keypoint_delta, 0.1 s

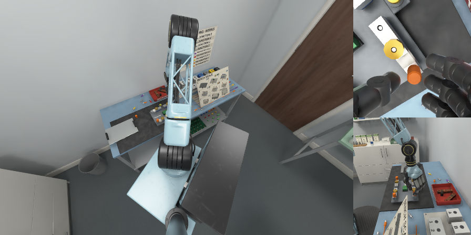R -53 863 824, 0 100 2, 13 -2 99, 31, tips 0 -28 176, 30 26 178, 0 26 178, -30 26 178. Base. Camera 969, 0 82 57, 100 0 0

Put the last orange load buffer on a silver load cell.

R473475489499500495499500504t500500500i500501500m500501500r500501500 B500500500
